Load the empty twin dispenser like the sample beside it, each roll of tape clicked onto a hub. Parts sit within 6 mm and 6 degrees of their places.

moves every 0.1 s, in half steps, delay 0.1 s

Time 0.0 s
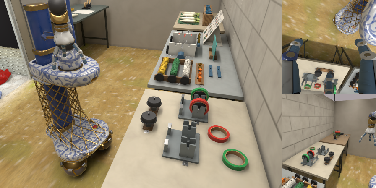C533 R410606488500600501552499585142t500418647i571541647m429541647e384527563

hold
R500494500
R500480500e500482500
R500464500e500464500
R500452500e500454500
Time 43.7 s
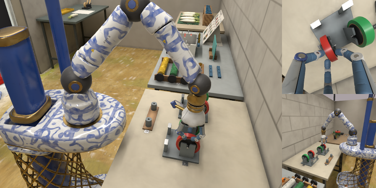C533 R548645407502600509595495530036t500474645i526515646m479508644e492531429

R500408500t500481501i515508500m481514503
R500394500t500481501i516509500m481514502
R500394500t500484501i514508500m484511501
R500410500i508505500
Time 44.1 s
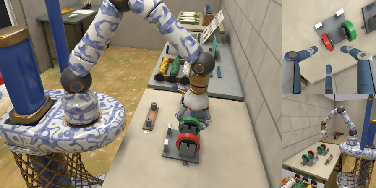C533 R548626407502600509595495530079t500453646i542524646m459523646e481523429

R500436500t500495500
R500460500t500498500m498502500
R500480500
hold
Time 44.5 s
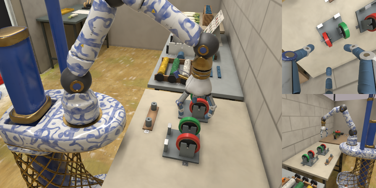C533 R548616407502600509595495530089t500448647i545526646m455526647e477521428

hold
hold
hold
hold
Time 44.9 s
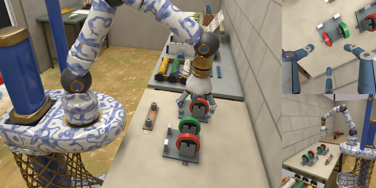C533 R548616407502600509595495530089t500447647i545526646m455526647e477521428

hold
hold
hold
hold
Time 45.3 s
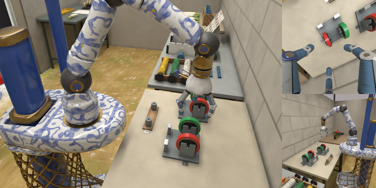C533 R548616407502600509595495530089t500447647i545526646m455526647e477521428

done
